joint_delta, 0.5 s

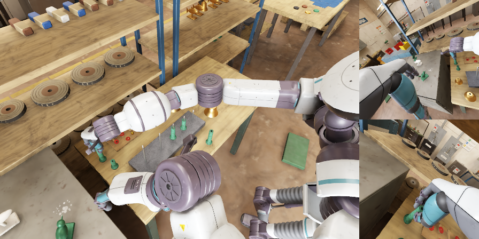R joints 109 -3 -87 48 -133 74 -108, 971 152 107, 0 0 -100, 96 -27 0, 11, tips 22 40 153, 34 70 154, 9 73 154. L joints 107 75 -44 123 75 -102 54, 593 399 436, 0 -1 -100, -97 -24 0, 119, tips 21 14 152, 30 -130 154, 6 -130 154. Torso joints 436. Base. Camera 445 544 992, 20 -61 -77, -94 -34 3

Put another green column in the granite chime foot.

R512509504520507515501489t501511497i499494498m500494498 L501500500501501499501500 B500500500
